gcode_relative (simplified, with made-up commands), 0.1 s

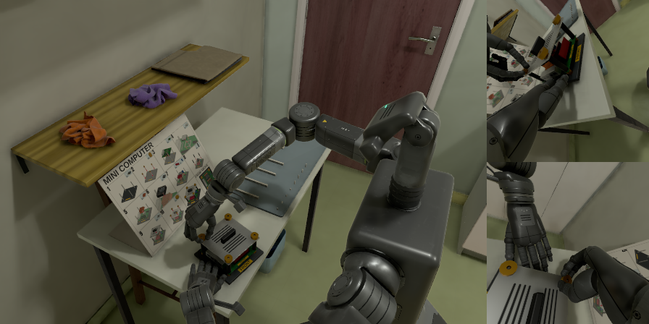R 504 80 98, 0 0 -100, 53 85 0, 10, tips 20 32 123, 23 54 123, 5 61 125, -10 43 56, -22 42 51. L 427 195 -10, 20 0 -98, -36 93 -7, 30, tips 55 -104 74, 26 -143 97, 4 -154 102, -18 -145 97, -40 -123 85. Base. Camera 43 653 990, 37 -67 -64, -87 -49 0

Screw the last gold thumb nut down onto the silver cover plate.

T1 G91 G1 X0.5 Y0.1 Z-0.3 A0.0 B0.0 C0.0 S0.6
T1 M100 (thumb) -2.6 1.0 1.0
T1 M100 (index) 0.6 -3.1 -0.2
T1 M100 (middle) 0.7 -3.2 -1.0
T2 G91 G1 X0.0 Y0.0 Z0.0 A0.0 B0.0 C0.0 S15.0
